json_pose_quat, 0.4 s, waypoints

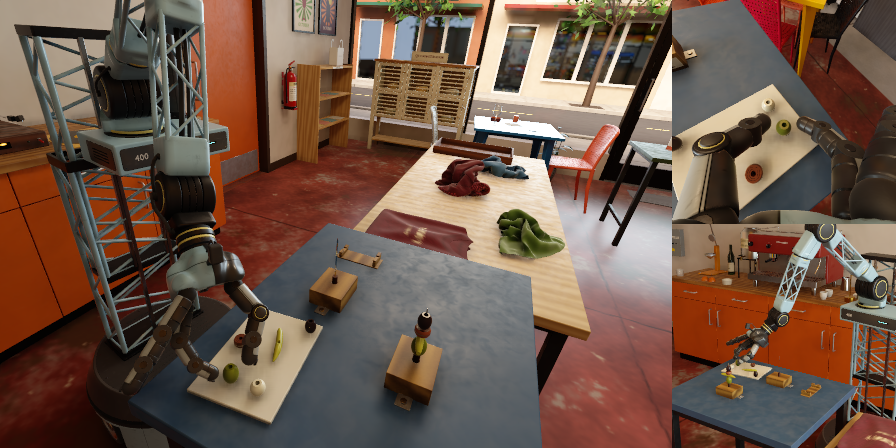R 773 -280 47, 69 -30 -66, -38 -93 3, 34, tips 0 -30 176, 30 124 157, 0 28 178, -30 125 157. Camera 1097 -504 472, -49 74 -46, 82 57 6
{"arm": {"position": [0.773, -0.280, 0.047], "rotation": [0.092, 0.894, -0.169, 0.404], "gripper": 0.034, "thumb": [0.000, -0.030, 0.176], "index": [0.030, 0.124, 0.157], "middle": [0.000, 0.028, 0.178], "ring": [-0.030, 0.125, 0.157]}}

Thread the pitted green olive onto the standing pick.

{"arm": {"position": [0.773, -0.280, 0.032], "rotation": [0.092, 0.894, -0.170, 0.405], "index": [0.030, 0.125, 0.157], "ring": [-0.030, 0.124, 0.157]}}
